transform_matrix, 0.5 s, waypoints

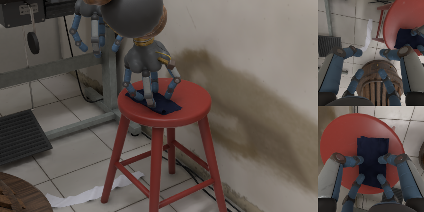R 672 20 473, 18 1 -98, -75 65 -13, 63, tips 0 -42 179, 41 0 179, 0 41 179, -41 0 179. L 599 212 583, 0 0 -100, 81 -58 0, 73, tips 0 46 179, 46 0 179, 0 -46 179, -46 0 179. Camera -4 -967 1078, 51 72 -47, 82 -57 1
right matrix: -0.636 -0.750 0.184 0.672 -0.761 0.649 0.013 0.020 -0.129 -0.132 -0.983 0.473; gripper: 0.063; thumb: 0.000 -0.042 0.179; index: 0.041 0.000 0.179; middle: 0.000 0.041 0.179; ring: -0.041 0.000 0.179
left matrix: 0.584 0.812 0.004 0.599 0.812 -0.584 0.004 0.212 0.006 0.001 -1.000 0.583; gripper: 0.073; thumb: 0.000 0.046 0.179; index: 0.046 0.000 0.179; middle: 0.000 -0.046 0.179; ring: -0.046 0.000 0.179

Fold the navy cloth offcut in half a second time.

right matrix: -0.635 -0.750 0.188 0.667 -0.762 0.648 0.013 0.020 -0.131 -0.135 -0.982 0.470; gripper: 0.048; thumb: 0.000 -0.034 0.179; index: 0.032 0.000 0.179; middle: 0.000 0.034 0.178; ring: -0.032 0.000 0.179
left matrix: 0.584 0.812 0.004 0.599 0.812 -0.584 0.004 0.212 0.006 0.000 -1.000 0.583; middle: 0.000 -0.047 0.179; ring: -0.047 0.000 0.179
